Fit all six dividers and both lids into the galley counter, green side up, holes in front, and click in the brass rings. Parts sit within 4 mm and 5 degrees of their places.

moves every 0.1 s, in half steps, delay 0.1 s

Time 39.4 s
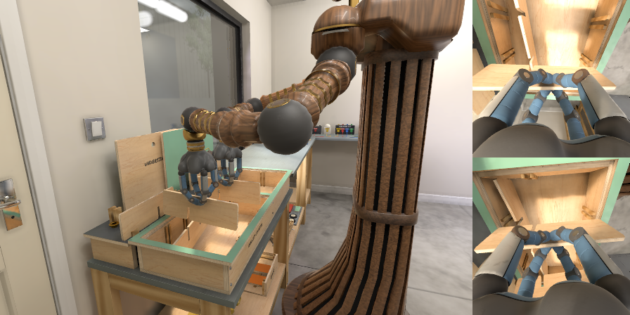C513 R489585519502600498533497406008t500486675i512496675m499514675r488503675e526509618 L467582463502600498588499547007t500514676i510505673m497488675r487497675e526512379

Rt493526480 Li468488474m503537469r537510468
Rt493526480m518460461
Rt493526480
Rt493526480
Rt493526480
Rt493526480
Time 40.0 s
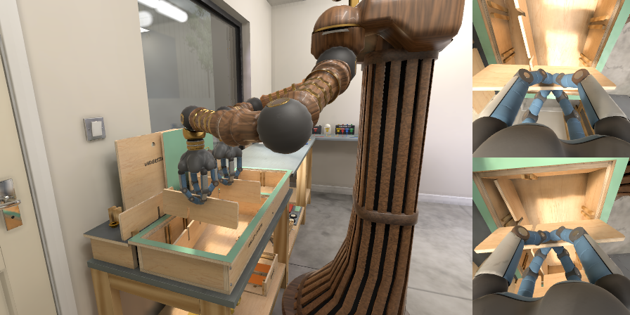C513 R489585519502600498533497406008t500486675i512496675m499514675r488503675e526509618 L467582463503600498588499547007t500514676i510505673m497488675r487497675e526512379

R502500500t493526480 L502500502
R500510502500500498500t493526480 L500514502498500494500
R500524504500502496500t493526480 L500532500494500486500
R500528504t493526480 L500538500i468487474r538511468
R500526502t493526480 L500532502498500496500
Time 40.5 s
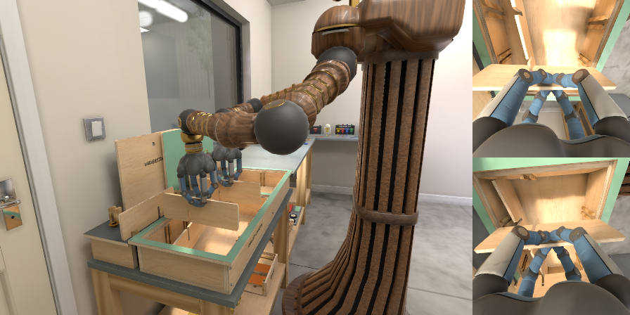C513 R489589519504600498533497406008t500486675i512496675m499514675r488503675e527512617 L467588463509599496588494547007t500514676i510505673m497488675r487497675e523514382

R504522500t493526480 L502526500
R504522500t493526480 L504524500
R502522500t493526480 L504524502
R504524500t493526480 L502528502e496508508
